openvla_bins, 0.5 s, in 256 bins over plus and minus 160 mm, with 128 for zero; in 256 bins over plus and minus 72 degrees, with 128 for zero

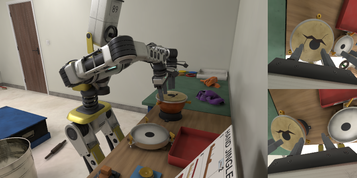R 161 34 924, 20 88 42, -41 47 -78, 61. L 237 -11 1063, 2 100 6, -47 6 -88, 61. Base. Camera 504, -2 -95 -30

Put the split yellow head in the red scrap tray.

153 137 174 130 129 126 141 149 140 167 125 128 128 140 128 128 128
